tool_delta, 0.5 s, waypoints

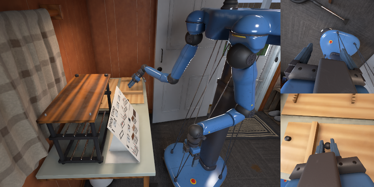R -108 707 1371, -65 73 -19, -28 0 96, 23. L 299 836 644, 0 100 0, -29 0 96, 94. Base. Camera 1549, 0 50 86, 100 1 0

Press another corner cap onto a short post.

R593338471505500496477 L500500500 B500500500
